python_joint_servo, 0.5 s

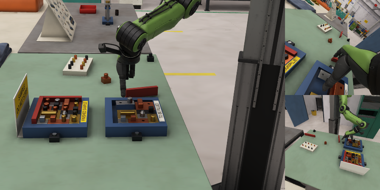R joints 28 28 51 -112 140, 404 -474 84, -2 -2 -100, -94 -34 2, 71, tips 15 -12 123, 15 104 124, 6 43 74, -10 40 66. Torso joints 932. Base. Camera 1528 -110 558, -89 -23 -39, -27 96 4
arm.servo_j([0.484, 0.480, 0.891, -1.961, 2.446])
arm.gripper.move(0.071)
arm.move_thumb(0.015, -0.012, 0.123)
arm.move_index(0.015, 0.104, 0.124)
arm.move_middle(0.006, 0.043, 0.074)
arm.move_ring(-0.010, 0.040, 0.066)
torso.move(0.932)
base.move(0.000, 0.000, 0.000)

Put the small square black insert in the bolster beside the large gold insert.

arm.servo_j([0.482, 0.479, 0.897, -1.960, 2.451])
arm.move_index(0.015, 0.105, 0.124)
arm.move_middle(0.006, 0.043, 0.075)
base.move(-0.134, 0.017, -0.262)
